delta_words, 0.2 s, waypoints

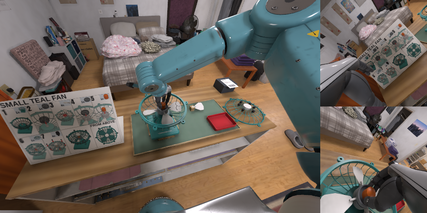R 13 355 363, 0 100 0, 54 0 84, 20, tips 16 29 124, 24 64 125, 7 64 125. L -467 231 25, 0 100 0, 25 0 -97, 96, tips 15 12 123, 21 -106 124, 4 -106 125. Base. Head -14 46. Camera 548, 0 72 70, 100 0 0

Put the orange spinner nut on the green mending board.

R up 1 away 1 ccw 28 close 15t501518495i499492498m500490497 L right 0 tipaway 0 B500500500
